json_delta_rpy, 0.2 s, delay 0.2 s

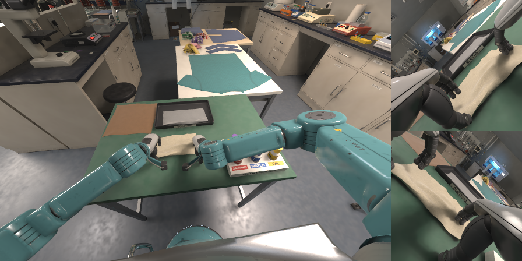R 452 -63 821, 9 0 -100, 99 8 9, 75, tips 15 2 124, 21 92 126, 4 91 125. L 470 114 847, 17 0 -99, -98 12 -17, 46, tips 15 -16 125, 21 -77 125, 4 -77 125. Base. Head -8 50. Camera 154 -11 1334, 64 -9 -77, -14 -99 0

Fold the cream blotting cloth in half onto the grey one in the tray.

{"right": {"position": {"x": 0.1, "y": 0.0, "z": -2.0}}}
